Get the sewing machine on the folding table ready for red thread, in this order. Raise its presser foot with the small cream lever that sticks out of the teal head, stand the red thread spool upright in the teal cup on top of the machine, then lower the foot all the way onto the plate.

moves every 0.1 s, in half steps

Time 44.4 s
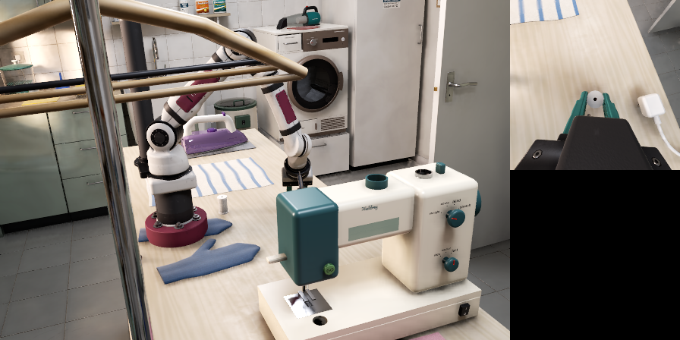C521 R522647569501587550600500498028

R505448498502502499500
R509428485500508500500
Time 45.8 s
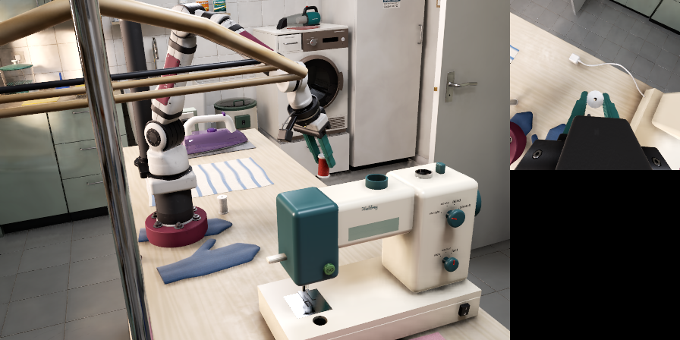C521 R538598516533589532565504424028

R518446407497542499500
R515446406497542499500
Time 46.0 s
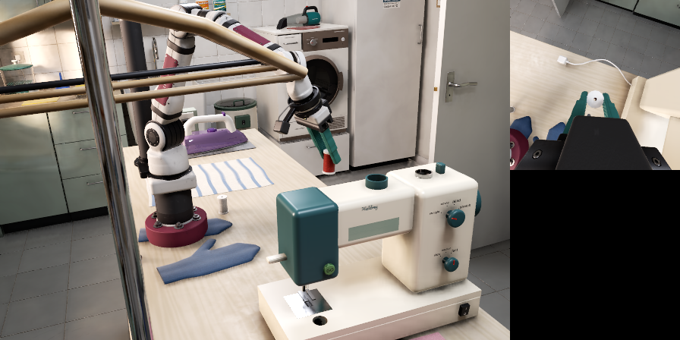C521 R539592506538589526552503415028

R515446406496542500500
R515446404496542500500
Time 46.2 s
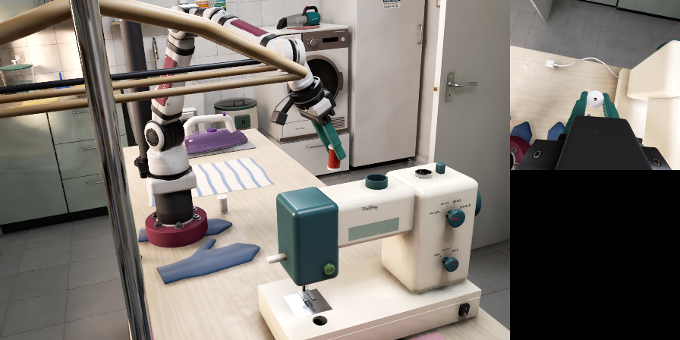C521 R541585496541589519538502408028

R516448403497542497500
R518450402498542495500
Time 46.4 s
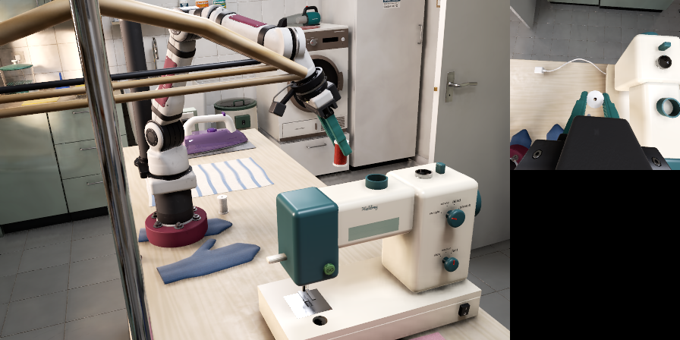C521 R543580485544589512523501403028

R517454401498544495500
R517456401498544495500
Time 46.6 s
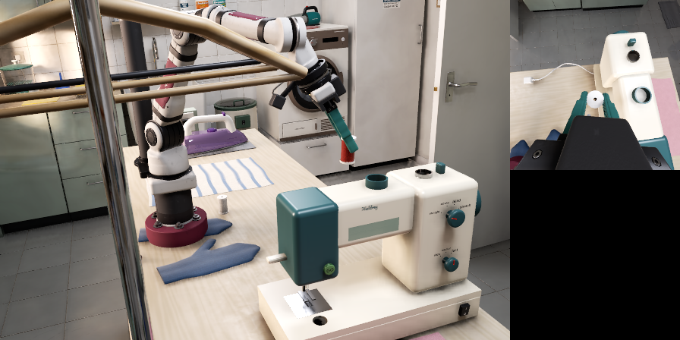C521 R545575475547588504507501400028

R517462405498540495500
R519474413498532495500
